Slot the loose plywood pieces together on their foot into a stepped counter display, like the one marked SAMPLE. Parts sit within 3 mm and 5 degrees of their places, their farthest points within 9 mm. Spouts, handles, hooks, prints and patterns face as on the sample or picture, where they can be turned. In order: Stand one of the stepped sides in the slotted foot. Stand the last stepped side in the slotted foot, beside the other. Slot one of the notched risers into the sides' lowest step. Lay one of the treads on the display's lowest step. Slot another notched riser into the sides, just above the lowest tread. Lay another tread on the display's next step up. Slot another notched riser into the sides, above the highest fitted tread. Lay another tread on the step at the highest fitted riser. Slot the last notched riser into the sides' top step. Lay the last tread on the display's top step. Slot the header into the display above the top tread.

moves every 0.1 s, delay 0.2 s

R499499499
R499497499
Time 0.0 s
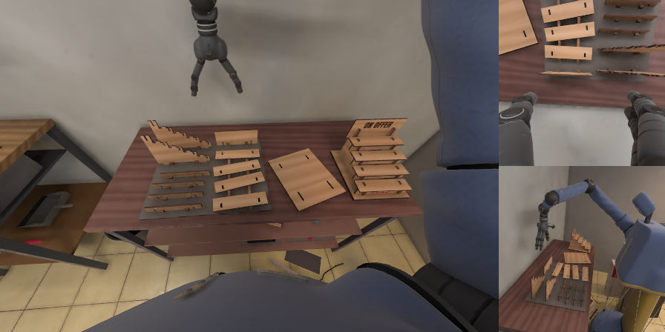C551 R466581416500600500400500494152t500408677i515590678m485590678e558469356

R499493498e498496502
R499486498e498490502
R499480498e498484502
R499476499e498482501
R499473499e497480500
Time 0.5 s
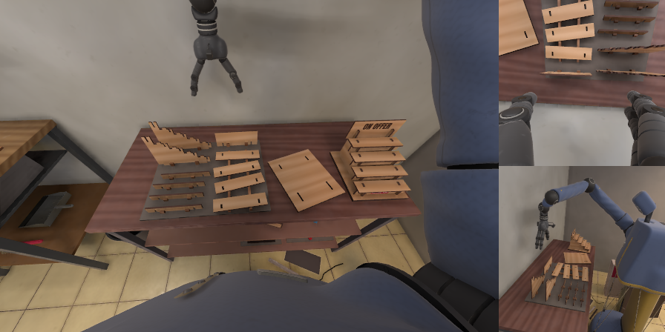C551 R466580416500600500400500494152t500408677i515590678m485590678e558468356

R498475499e497481501
R498478499e498482502
R499479499e498482502
R499480499e498483502
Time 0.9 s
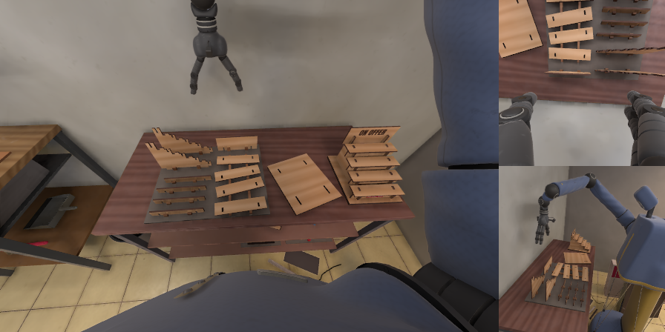C551 R466579416500600500400500494152t500408677i515590678m485590678e558467355

R499479498e498483502
R499479498e498483502
R499478499e498482502
R499478499e498482502
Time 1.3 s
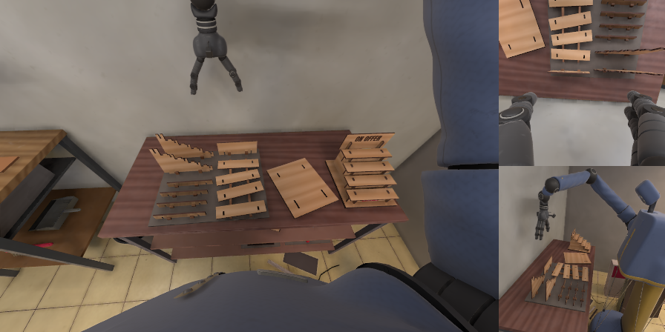C551 R466579416500600500400500494152t500408677i515590678m485590678e558469355

R499478499e498482502
R499479498e498482502
R499478498e498482502
R499479498e498483502
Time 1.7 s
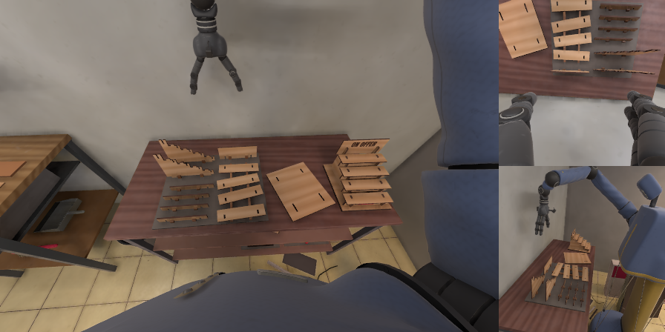C551 R466579416500600500400500494152t500408677i515590678m485590678e558469355

R499480499e498483502
R499480499e498483503
R498482499e498484504
R498487498e498488504
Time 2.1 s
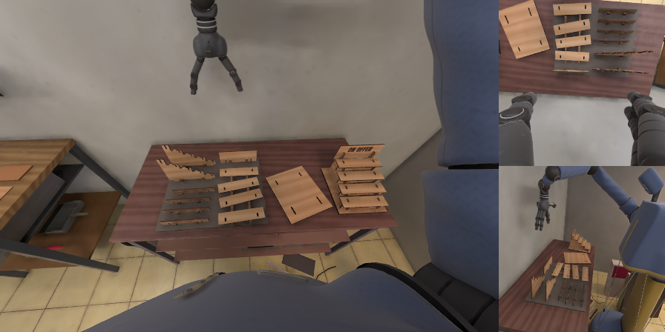C551 R466579416500600500400500494152t500408677i515590678m485590678e558468355

R499494498
hold
hold
hold
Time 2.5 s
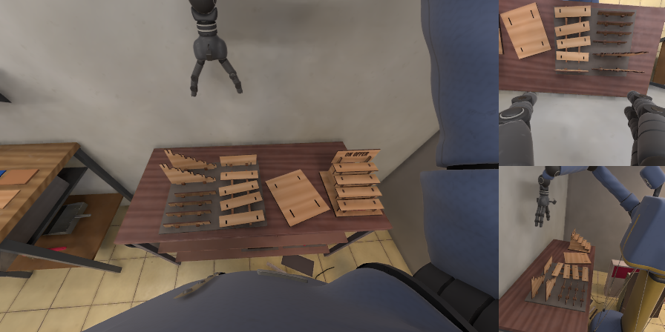C551 R466581416500600500400500494152t500408677i515590678m485590678e558470356

hold
R496503496500497500500t500503500i500497500m500497500
R492509493500493500500t500512500i500489500m500489500
R487520489500487500500i500489500m500489500
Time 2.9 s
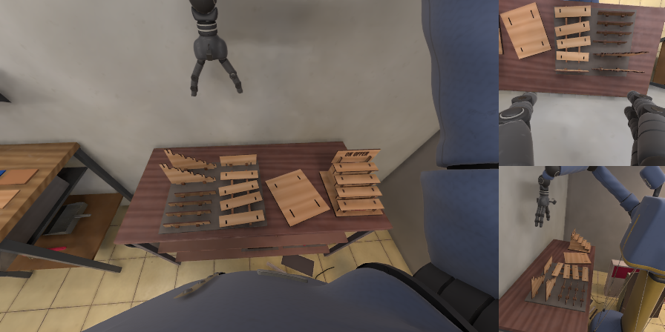C551 R466581416500600500400500493152t500408677i515590678m485590678e558469356

R482529485500482501500t500510499i500489499m500489499
R477536481500478501500t500508499i500490499m500490499e487514509
R475539478500475501500t500507500i500489500m500489500e483514508
R474541478500473501500t500506500i500488500m500488500e481516509
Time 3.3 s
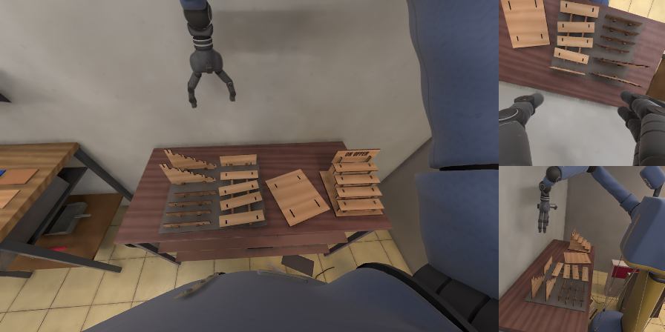C551 R461591411499600499404499472132t500422677i515576678m485576678e555473358

R475543477500473501500t500506500i500488500m500488500e480519510
R475541478500474502500t500507500i500488500m500488500e479519509
R475542478499474502500t500508500i500488500m500488500e476519508
R475541479499474501500t500508500i500488500m500488500
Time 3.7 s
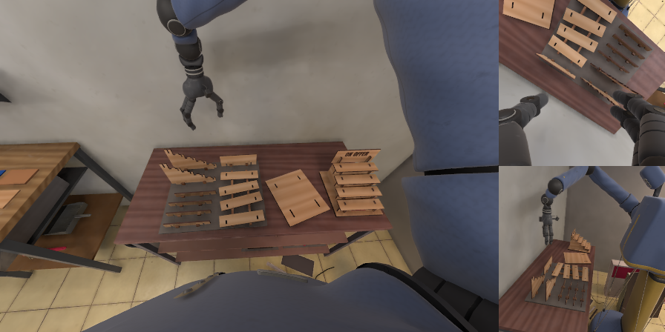C551 R450609402499600499422498438109t500430677i515562678m485562678e547478361

R474541478499473501500t500509500i500488500m500488500
R474542478499473501500t500509500i500488500m500488500
R475541479500474501500t500510500i500488500m500488500
R475542478499474501500t500509500i500488500m500488500
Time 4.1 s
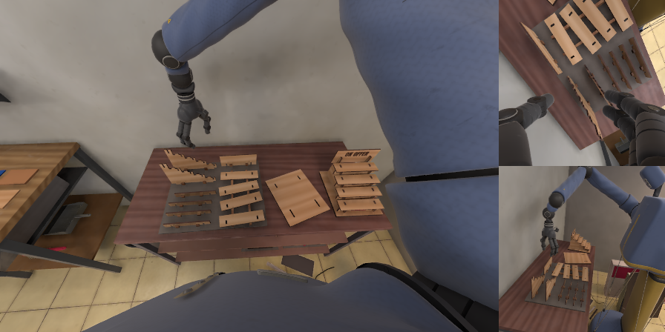C551 R439630392499600496457495410081t500442677i515545678m485545678e532488364

R475541479499474501500t500511500i500488500m500488500e472533507
R476538480499476501500t500512500i500488500m500488500e477537509
R480533482500479501500t500512500i500488500m500488500e483539510
R486523487500485501500t500512500i500488500m500488500e489531508
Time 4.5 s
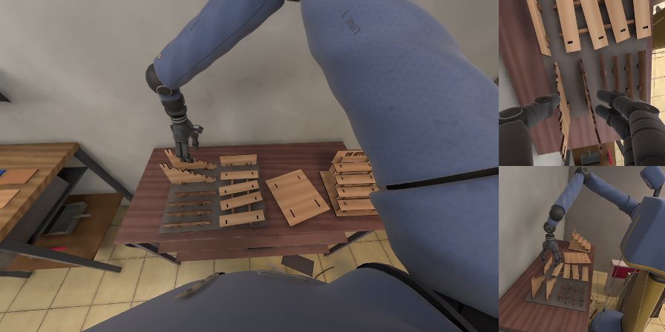C551 R429647383500600493493493400054t500455677i515531678m485531678e520500366

R492515491500491500500t500512500i500495500m500495500e494523506
R496505496500496500500t500512500i500495500m500495500
Rt500513500i500498500m500498500
Rt500502499i500496499m500496499
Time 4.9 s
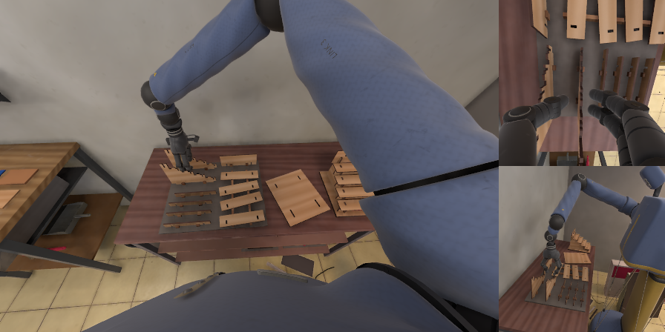C551 R425655380501600493509493401032t500468677i515522678m485522678e517508368

Rt500509496i500491497m500491497
Rt500503499i500498499m500498499
Rt500511497i500494498m500494498
Rt500516495i500491497m500491497
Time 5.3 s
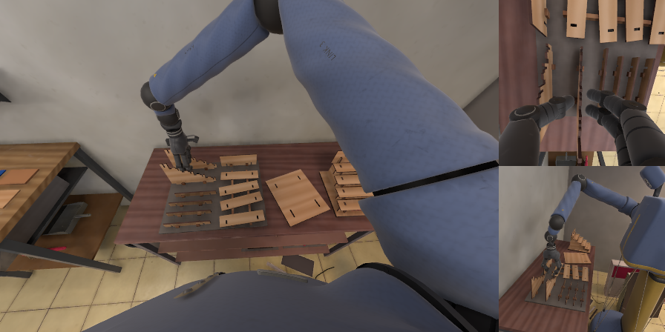C551 R425655380500600493509493401016t500478675i515516677m485516677e517509368

Rt500498502i500504502m500504502
Rt500493504
Ri500509503m500509503
hold
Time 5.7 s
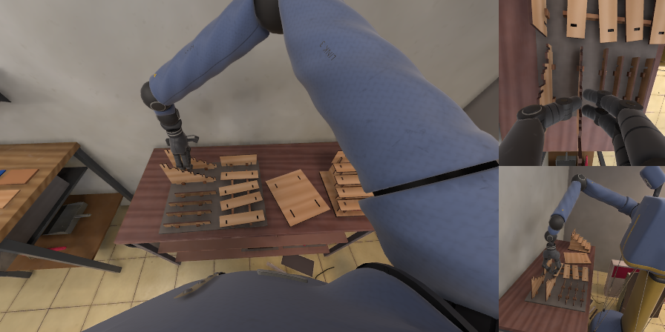C551 R425655380500600493509493401011t500482675i515516677m485516677e517509368

hold
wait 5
R499498498
hold
R500498498
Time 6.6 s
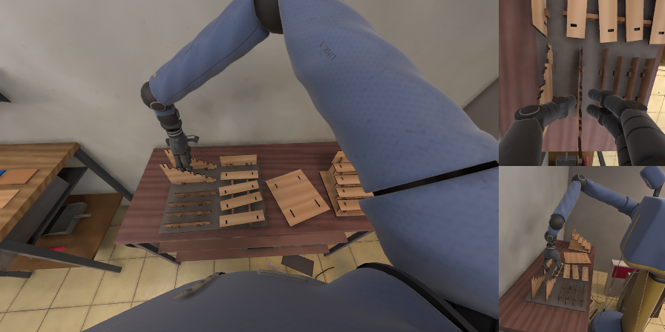C551 R425655380500600493509493401018t500479677i515520678m485520678e517509368

hold
hold
R495504498
R490510498e494520504
R486520497e490534506
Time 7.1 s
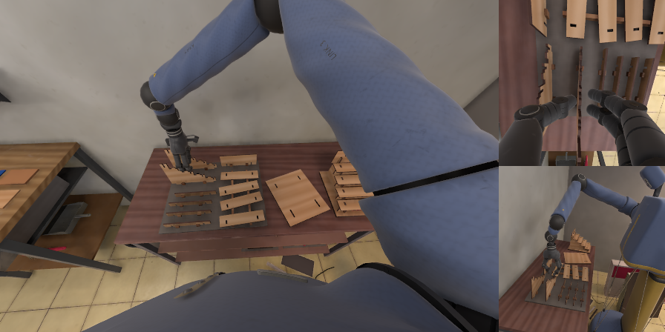C551 R424655380500600493509493401018t500479677i515520678m485520678e516510368

R486528498e487537505
R490533498e492544507
R496533498e497542507
R500528498e499533505
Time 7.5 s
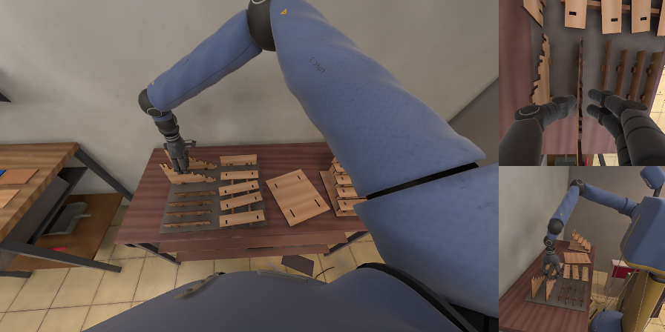C551 R420663379501600493509492401018t500479677i515520678m485520678e513520370

R500518499e498519502
R500508498
hold
hold
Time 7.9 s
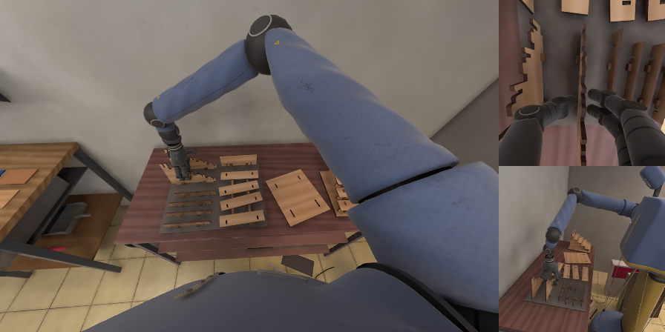C551 R419675379501600493509493401018t500479677i515520678m485520678e512532371

hold
R500500500t500505500i500495500m500495500
hold
R500500499t500505500i500495500m500495500
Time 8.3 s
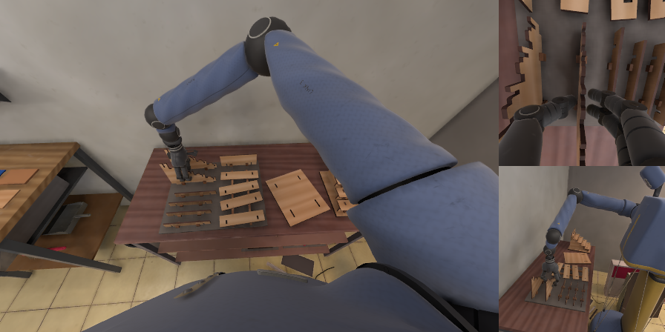C551 R419675379500600493509493401018t500479677i515519678m485519678e512533372

R500500499t500505500i500494500m500494500
Rt500505500i500495500m500495500
Rt500505500i500494500m500494500
Rt500504498i500496498m500496498
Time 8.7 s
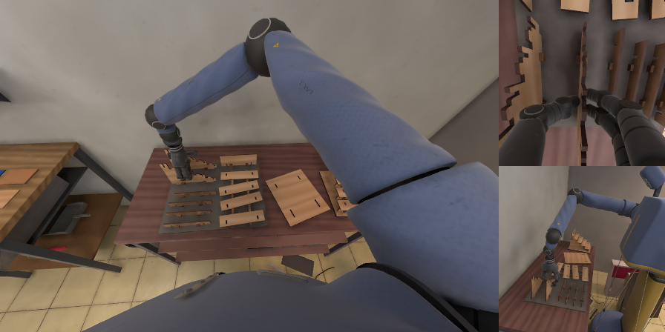C551 R419676379500600493509493401005t500486677i515513678m485513678e512533372

Rt500513493i500490495m500490495
Rt500522488i500483491m500483491
R500497498t500524487i500482491m500482491
R500491498
R500485499i500482492
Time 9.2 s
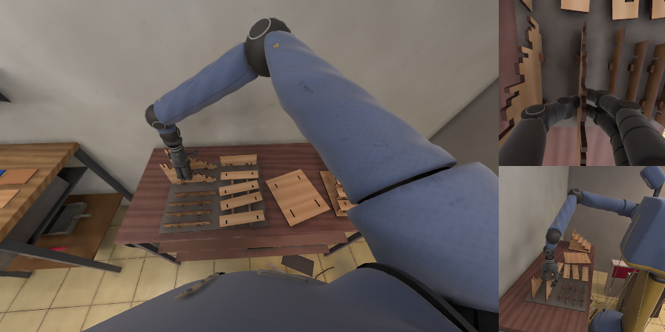C551 R419676379500600493509493401001t500488676i515511678m485511678e512533372

R503476499m500482492
R509469499500502500500
R525468498500506500500
R541474497500509500500e542480508
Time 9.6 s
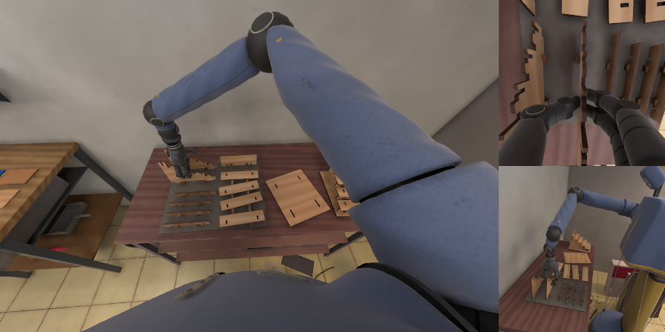C551 R419671378500600493509493401000t500488676i515511678m485511678e514530372

R552481497500511500500
R556488497499513500500
R558493497499513500500
R558496497499513499500e557498505
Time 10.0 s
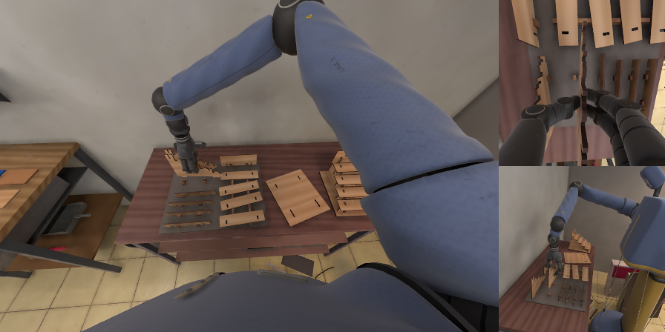C551 R437659378499600494495494400000t500488676i515511678m485511678e537520376

R557498496500513499500e555497502
R557499495500513499500e555499500
R557499496500513499500e558503499
R556499497499513500500e558504496
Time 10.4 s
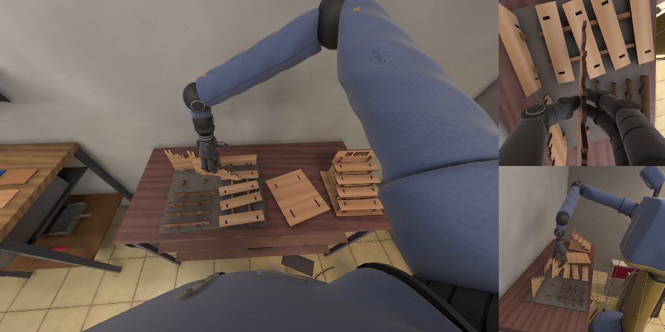C551 R458658377498600494478494403000t500488676i515511678m485511678e555519377

R557499497499513500500e558500492
R557499496500513499500
R556499496500513499500
R556499496500513499500e557502485
